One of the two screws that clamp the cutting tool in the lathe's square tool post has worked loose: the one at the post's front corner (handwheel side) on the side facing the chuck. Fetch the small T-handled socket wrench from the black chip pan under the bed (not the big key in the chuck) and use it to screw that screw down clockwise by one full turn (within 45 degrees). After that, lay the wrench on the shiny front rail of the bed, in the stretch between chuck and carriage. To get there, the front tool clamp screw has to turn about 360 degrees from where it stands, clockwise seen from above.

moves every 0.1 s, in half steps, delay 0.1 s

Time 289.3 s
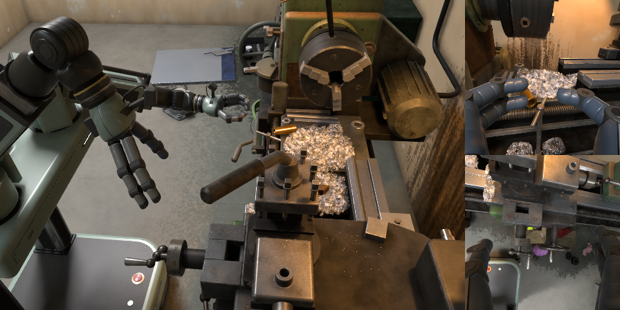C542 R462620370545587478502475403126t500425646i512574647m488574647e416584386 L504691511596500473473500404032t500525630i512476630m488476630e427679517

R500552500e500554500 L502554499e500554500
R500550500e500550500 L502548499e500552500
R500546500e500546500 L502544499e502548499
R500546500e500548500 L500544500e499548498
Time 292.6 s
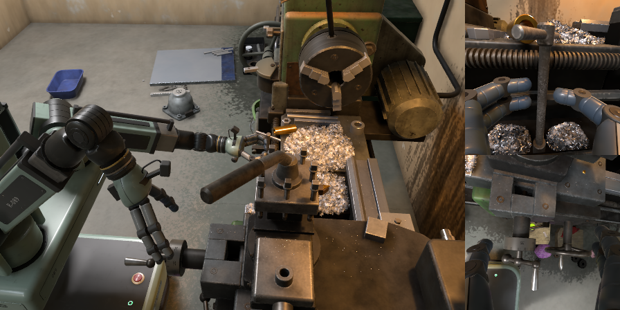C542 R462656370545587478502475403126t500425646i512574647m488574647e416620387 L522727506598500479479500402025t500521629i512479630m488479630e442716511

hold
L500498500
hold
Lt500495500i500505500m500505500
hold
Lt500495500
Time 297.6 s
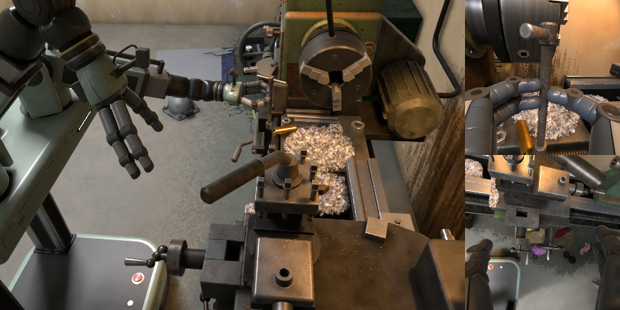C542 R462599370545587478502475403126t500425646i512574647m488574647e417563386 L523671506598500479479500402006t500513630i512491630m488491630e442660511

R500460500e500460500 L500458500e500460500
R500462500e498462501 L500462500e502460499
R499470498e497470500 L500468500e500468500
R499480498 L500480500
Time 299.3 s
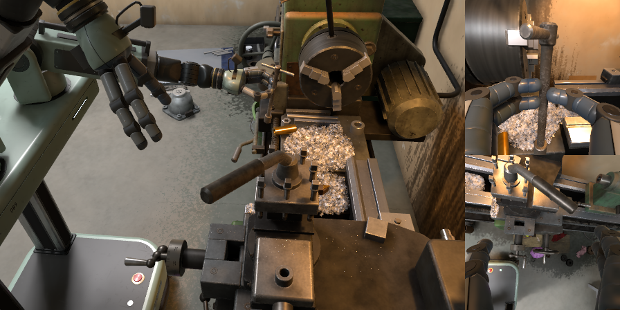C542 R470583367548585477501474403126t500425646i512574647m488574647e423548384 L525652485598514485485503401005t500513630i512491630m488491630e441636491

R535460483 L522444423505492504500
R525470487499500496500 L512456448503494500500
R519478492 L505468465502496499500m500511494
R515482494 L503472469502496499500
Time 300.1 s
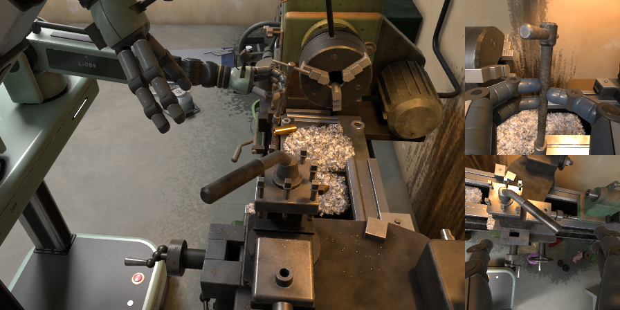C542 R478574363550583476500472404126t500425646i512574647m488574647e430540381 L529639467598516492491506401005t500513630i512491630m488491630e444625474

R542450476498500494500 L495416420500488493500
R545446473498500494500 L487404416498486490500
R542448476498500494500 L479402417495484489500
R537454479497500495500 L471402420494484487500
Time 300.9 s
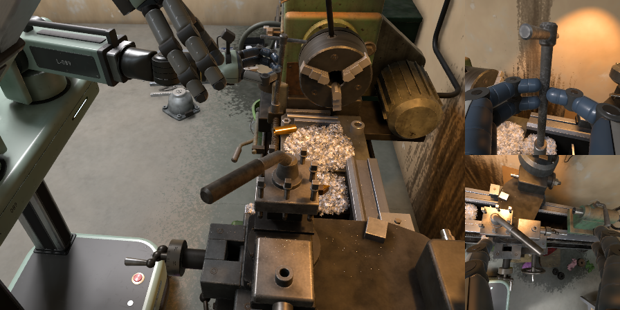C542 R491559355555580474498470405126t500425646i512574647m488574647e440528375 L519606440599503512512499401005t500513630i512491630m488491630e436606444

R508486494 L435414436483478483500
R503492498 L443420430482476481500
L466432414483476483500
L488446396484478484500
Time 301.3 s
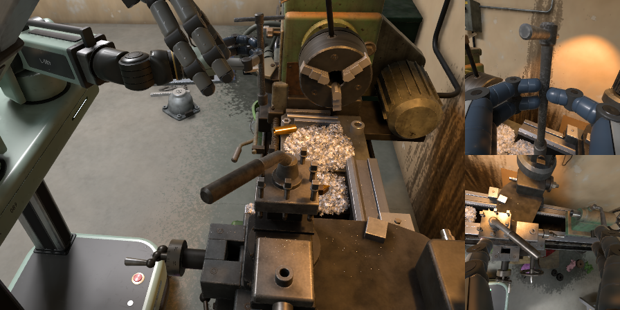C542 R492557354555579473498469405126t500425646i512574647m488574647e441526375 L508591427596494526525487404005t500513630i512491630m488491630e430598427

L504466387490486490500
L511484387497498495500
L511502402500506500500
L511514421502508503500
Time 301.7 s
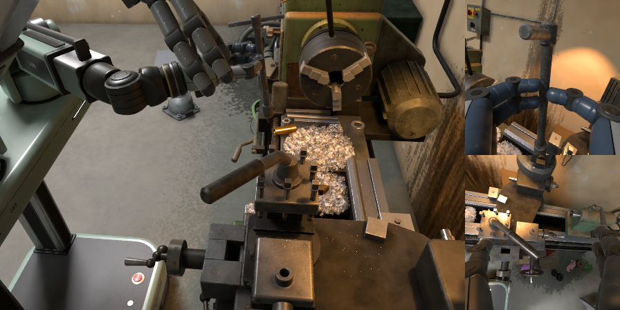C542 R493557354555579473498469405126t500425646i512574647m488574647e441526375 L509587407595492531529482406005t500513630i512491630m488491630e434596407

L507518441502508503500
L508516455504506502500
L505510472
L502504486501502502500
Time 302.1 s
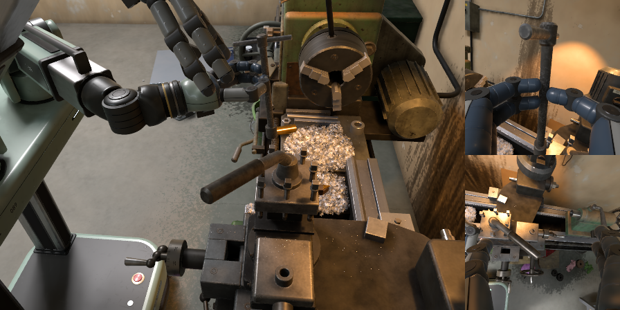C542 R493557354555579473498469405126t500425646i512574647m488574647e441526375 L511591398596492527526484405005t500513630i512491630m488491630e436598400

hold
hold
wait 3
R500496503 L500498503
hold
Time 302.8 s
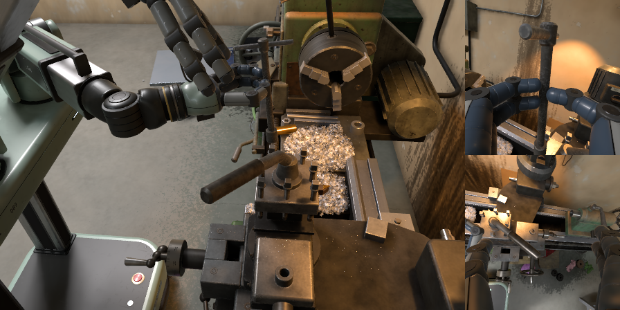C542 R493557354555579474498469405126t500425646i512574647m488574647e441526375 L511591397596493527525484405005t500513630i512491630m488491630e436598400

hold
Li500513492m500511495
hold
hold
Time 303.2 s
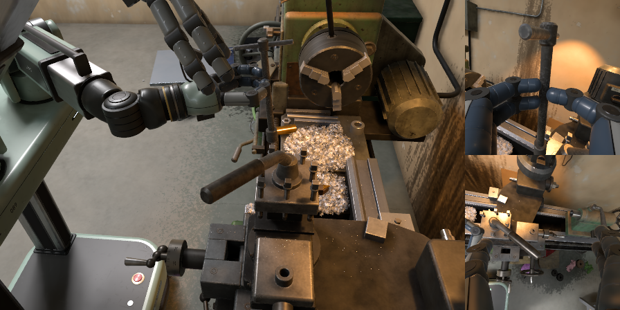C542 R493557354555579474498469405126t500425646i512574647m488574647e441526375 L511591398596493527525484405005t500513630i512491630m488491631e436598400

hold
L498502501500504500500
L498506504500506497500
L496510505500508497500
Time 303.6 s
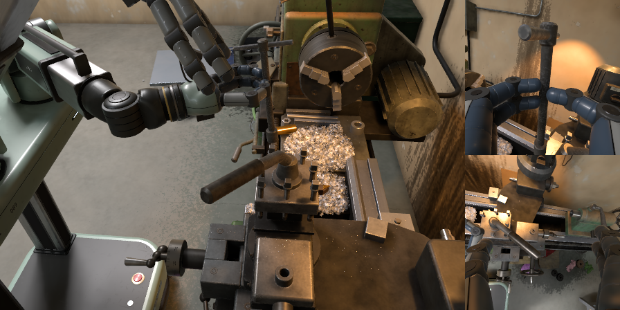C542 R492557354555579474498469405126t500425646i512574647m488574647e441526375 L510592398597493525524484404005t500513630i512491630m488491631e435599401

L496512505500508497500
L497510502
L498510501
L503506498
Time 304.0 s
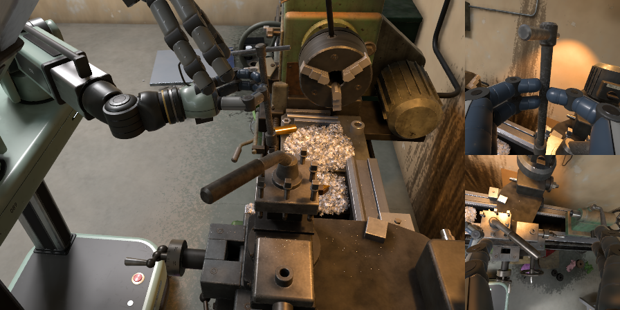C542 R492557354555579474498469405126t500425646i512574647m488574647e441526375 L510594398597491522520484403005t500513630i512491630m488491631e434602403

L505502494
L509498491
L509498491
L509498491502500503500
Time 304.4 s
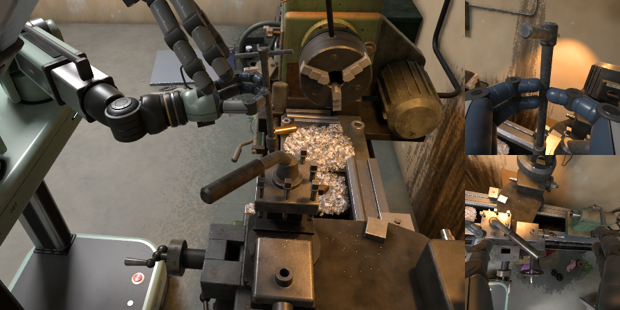C542 R492557354555579473498469405126t500425646i512574647m488574647e441526375 L511595397597491522520484403006t500513630i512491631m488490631e435602402

L509496489506502505500
L509496489507502507500
L509496489507500507500
L510496490507500507500
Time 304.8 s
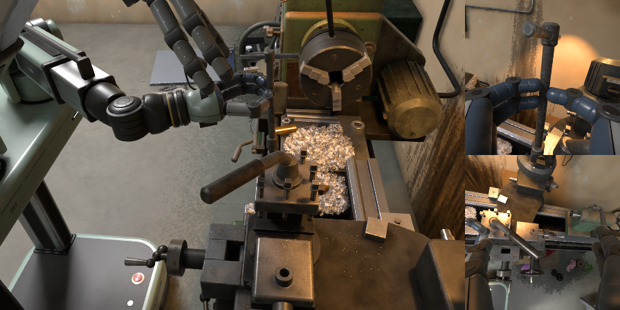C542 R492557354555579473498469405126t500425646i512574647m488574647e441526375 L513594395598495521520490403006t500513630i512491631m488490631e436600401

L508498490507500507500
L507498493510500508500
L507500493510500508500
L505502494507500507500
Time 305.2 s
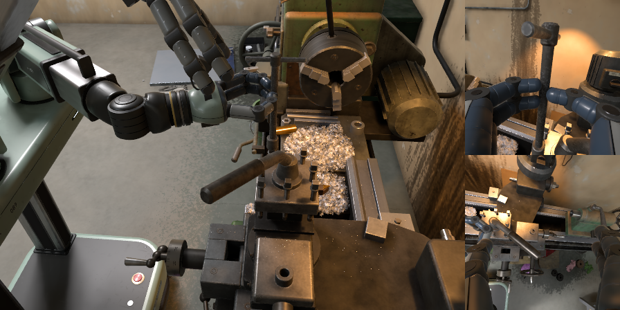C542 R492557354555579473498469405126t500425646i512574647m488574647e441526375 L514595393598498521521498402005t500513630i512491631m488490631e438599399

L502504499
L498508504
L496510505
L496510505
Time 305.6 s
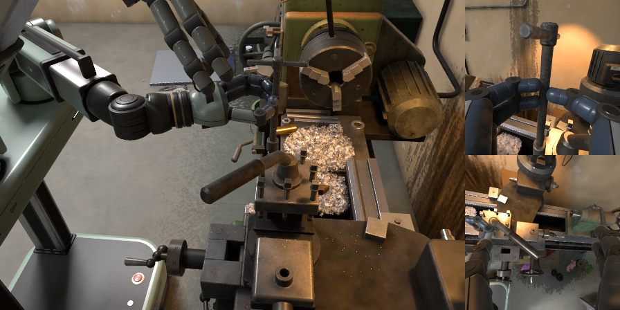C542 R493557354555579474498469405126t500425646i512574647m488574647e441526375 L514596393598500521521500402005t500513630i512491631m488491631e438599399

L498508504
L500506503
hold
hold
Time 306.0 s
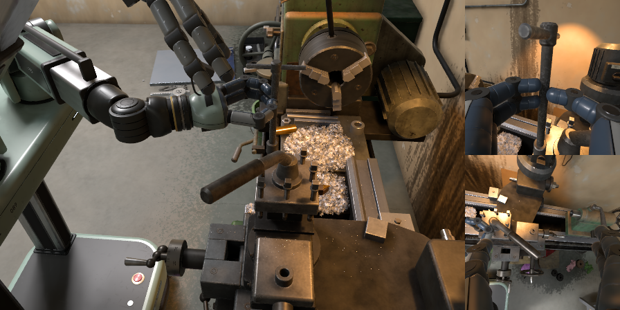C542 R492557354555579474498469405126t500425646i512574647m488574647e441526375 L514598393598499521521500402005t500513630i512491631m488491631e437600399

R511506512 Lt500490493i500508495m500507496
R522514524499500498500 Lt500498499i500502499m500501499
R537526542 Lt500502500i500498500m500498500
R545534554 Lt500504500i500496500m500496500
R550548560 Lt500508500i500491500m500490500
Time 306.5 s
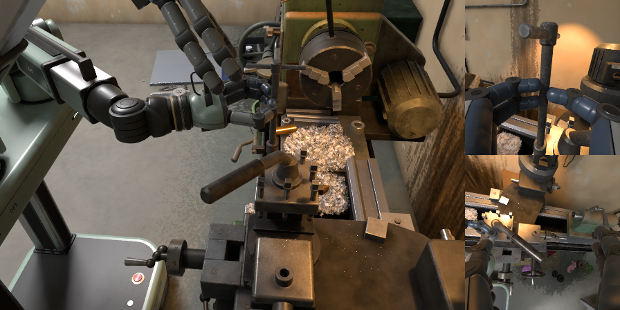C542 R497560359556579473498469405126t500425646i512574647m488574647e446530380 L514598393598500521521500402007t500514630i512490631m488490631e437601399

R545558561 Lt500512501i500486500m500486500
R527566549 Lt500509501
R508566536 Lt500505500i500493500m500493500
R493546535502500499500 Lt500501499
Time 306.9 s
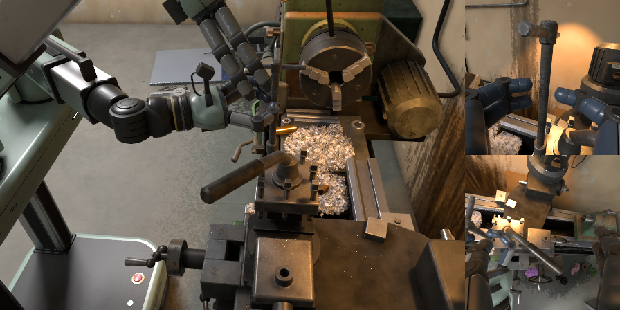C542 R504571369556579473498469405126t500425646i512574647m488574647e450540388 L514598393598500521521500402031t500525631i512478631m488477631e437601399

R487526541
R493506549
R502500552
R516498550
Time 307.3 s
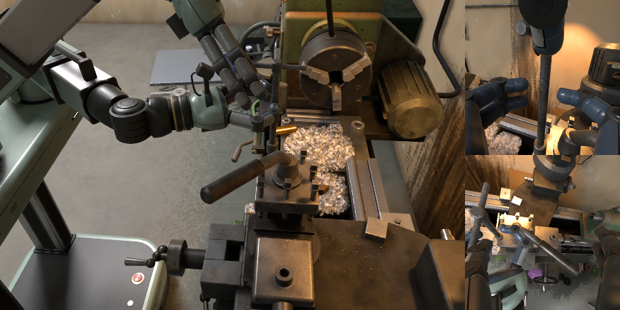C542 R502576376556578473498469405126t500425646i512574647m488574647e448543394 L514598393598500521521500402032t500525629i512476631m488476631e438601399

R526500548
R536498541t500497499
R543498531 L501500502500502500500
R550498519t500496498 L498500501500510497500
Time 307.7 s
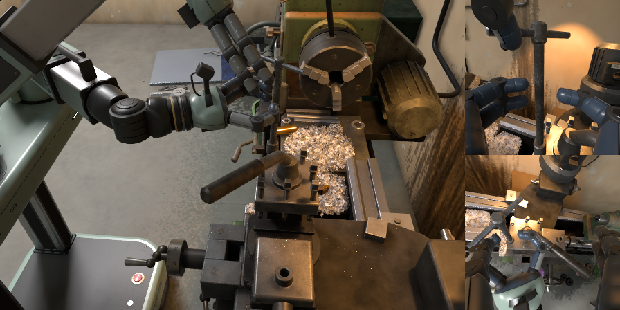C542 R507576384556579473498469405126t500427646i512574647m488574647e454542400 L514598393598500521521500402032t500525629i512476631m488476631e437601399

R552498508t500496498 L500502503501520494500
R551498493t500496498 L501502504500530493500
R549498483 L502504503499536491500
R543498470t500498499 L501504502500538493500
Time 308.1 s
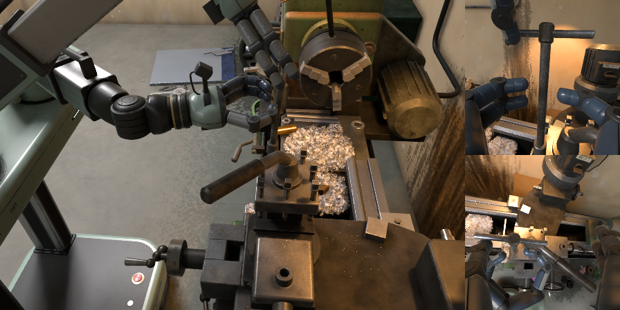C542 R516576384556579473498469405126t500424645i512574647m488574647e462542400 L514598393600496508508499400032t500525629i512476631m488476631e436603408

R534498461 L501504502500538493500
R524498454t500501501 L500504503499538496500
R513500449 L500504503499538496500
R500500448t500504502 L501504502500538497500
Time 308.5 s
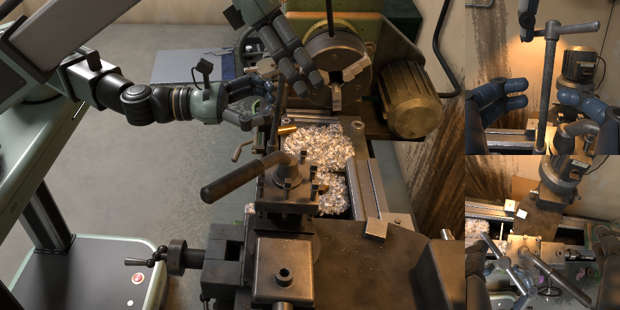C542 R522576377556579474498469405126t500420643i512574647m488574647e467541393 L514599393598492484484499401032t500525629i512476631m488476631e435606421

R488500448t500505503 L501504502502538499500
R475498454t500507503 L501504502503538500500
R464500459t500508503 L501504502501538502500
R457500469t500508503 L503504500502538503500
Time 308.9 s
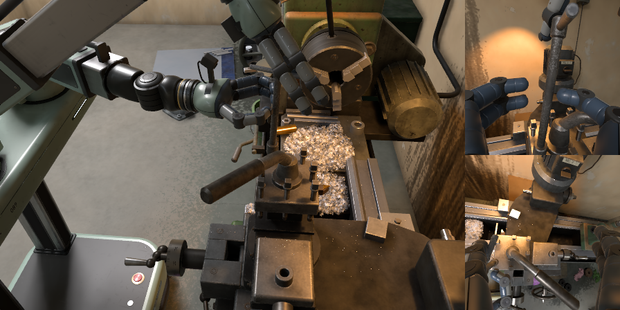C542 R520576369556579474498470405126t500421644i512574647m488574647e464542386 L514600393592492461461500408032t500525629i512476631m488476631e438606432

R451500478t500507503 L503506500503538505500
R447500491 L503504500505538507500
R446500504 L503504500505538507500
R449500518t500502500 L501502502506534508500
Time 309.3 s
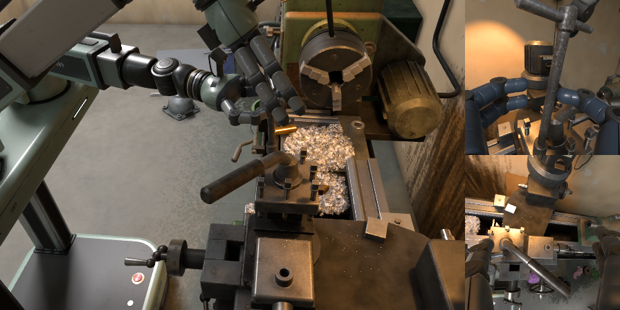C542 R511576365556578474497470405126t500428647i512574647m488574647e455542384 L514601392580495441441500419032t500525629i512476631m488476631e444605441

R456500531t500500499 L501502502505528507500
R466498541t500498499 L501500502503518505500
R476498546t500496499
R486500546t500495499
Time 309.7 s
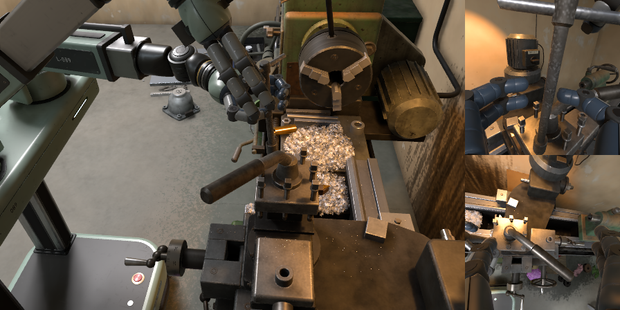C542 R504576371556578473497470405126t500430647i512574647m488574647e449543390 L515602392570500429429500430032t500525629i512476631m488476631e449604445

R495500545t500492497 L498498501
R498500536t500487495
Rt500481493
R499502508t500476491
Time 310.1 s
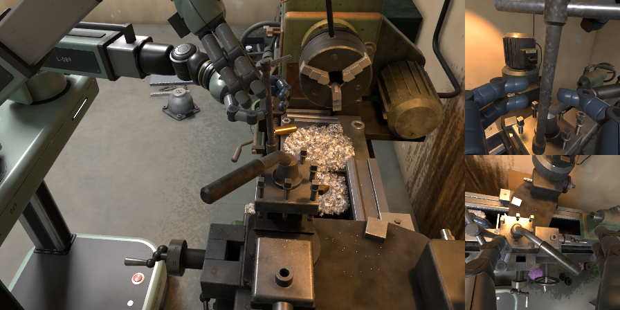C542 R503576375556578472496469405115t500442651i512574647m488574647e449543393 L514602391570500428428500430032t500525629i512476631m488476631e449604445

R498502494t500472489
R502500482t500471487 L500498503
R506498477t500472487
R510488476t500475487
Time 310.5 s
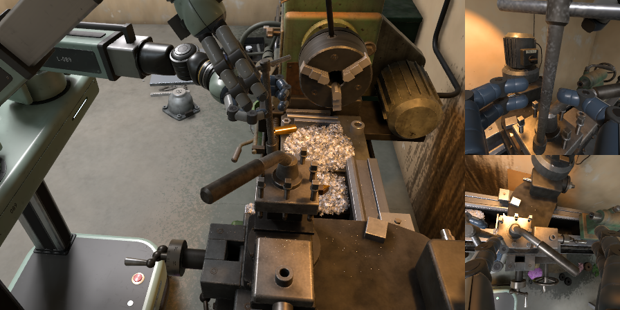C542 R503576372556578473496469405126t500429647i512574647m488574647e449543390 L515602392570500429429500430032t500525629i512476631m488476631e449604445

R515478480
R516466484 L498496504
R516460488t500492496
R513462491t500499500 L500498503
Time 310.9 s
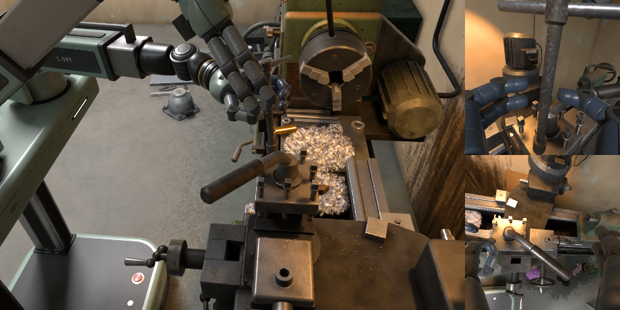C542 R506573368556579473497469405126t500410637i512574647m488574647e452539386 L514602392570500428428500430032t500525629i512476631m488476631e449604445

R511468492t500511507
R507480495t500515509
Rt500513507
Rt500508504
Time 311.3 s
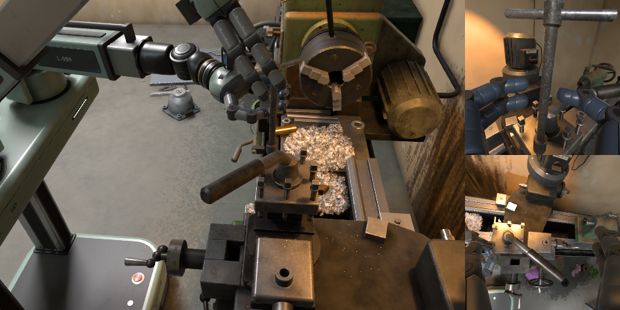C542 R508568367556579474498469405126t500419643i512574647m488574647e454535385 L514602392570500428428500430032t500525629i512476631m488476631e449604445

hold
L500498500
R500498500
hold
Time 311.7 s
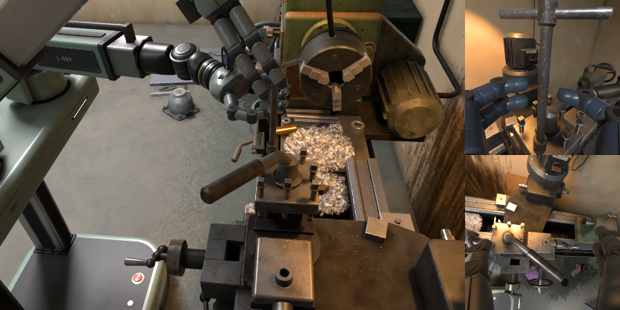C542 R508568367556579473498469405126t500425646i512574647m488574647e454535385 L514602392570500428428500430032t500525629i512476631m488476631e449604445

L500498500
L500498497
hold
hold
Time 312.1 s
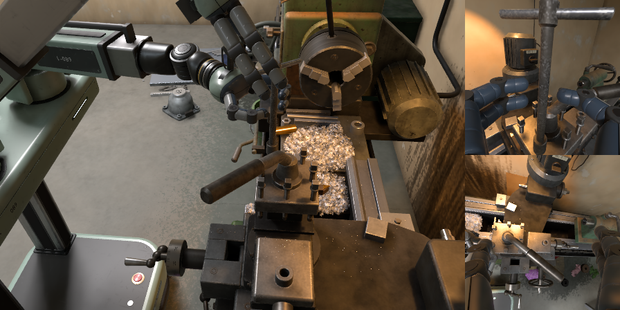C542 R508568367556579474498469405126t500425646i512574647m488574647e454535385 L515602392570500429429500430032t500525629i512476631m488476631e449604445

hold
R500486500 L498498501t500493500i500505500m500505500
R498472497 L500498503
R485460486 L500496503i500505500m500505500
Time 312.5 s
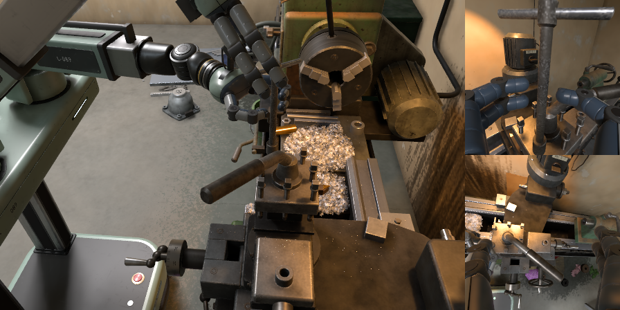C542 R507566367556579474498469405126t500425646i512574647m488574647e454533385 L514602392570500428428500430025t500521630i512479631m488479631e449604445

R469456470 L500496503502502499500i500505500m500506500
R451458451 Lt500499500i500505500m500505500
R436464437 Lt500498500i500505500m500505500
R429468427 Lt500497500i500505500m500506500
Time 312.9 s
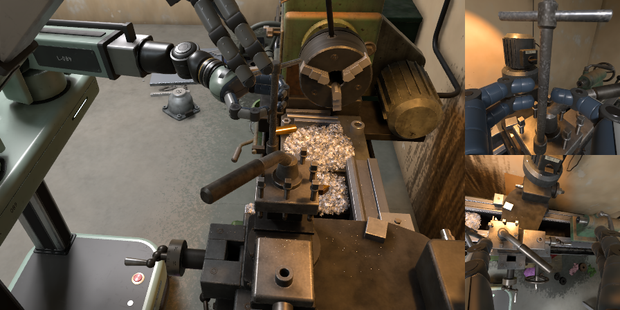C542 R500558359556579474498470405126t500425646i512574647m488574647e447527379 L514602392569500428428501431016t500518630i512485631m488484631e449603446

R429472427 Lt500497500i500505500m500506500
R437476434498500501500 Lt500496500i500505500m500506500
R445478446 Lt500496500i500505500m500506500
R460484460 Lt500501500i500505500m500501500
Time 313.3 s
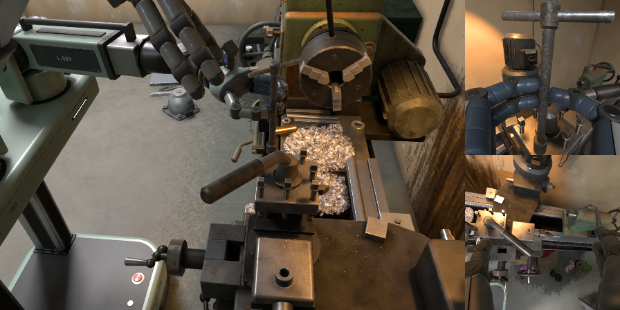C542 R488554347556579473498469405126t500425646i512574647m488574647e437524369 L514602392569500428428501431008t500515630i512490631m488490632e449603446

R470488472 Lt500498497i500502498m500503497
R484492484 Lt500491493i500506495m500508494
Lt500485490i500509493m500512492
Lt500485491i500510494m500512493
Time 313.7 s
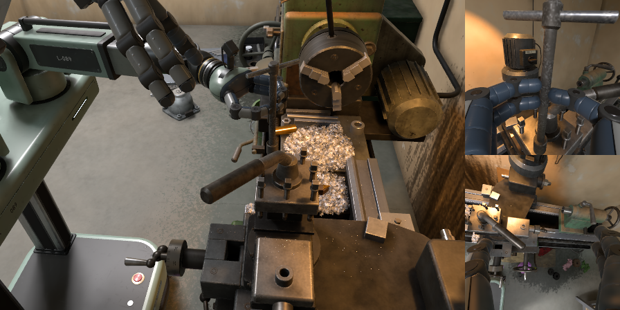C542 R484553343556579473498469405126t500425646i512574647m488574647e434523366 L514602392569500428428501431006t500514628i512491630m488491630e449603446

Li500511494m500513493
Lt500486492i500512494
hold
hold
